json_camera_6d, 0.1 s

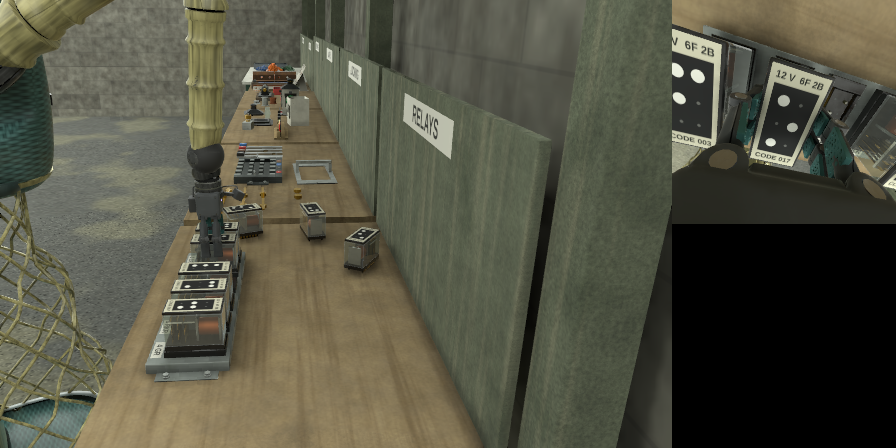R -307 54 1403, 0 94 35, 9 35 -93, 56. Base. Camera 1481, 1 -94 -34
{"arm": {"position": [-0.307, 0.054, 1.403], "rotation": [0.996, -0.036, 0.087, 0.094, 0.349, -0.933], "gripper": 0.056}, "base": [0.000, 0.000, 0.000]}

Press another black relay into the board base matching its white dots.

{"arm": {"position": [-0.307, 0.053, 1.402], "rotation": [0.995, -0.027, 0.092, 0.096, 0.352, -0.931], "gripper": 0.045}, "base": [0.000, 0.000, 0.000]}
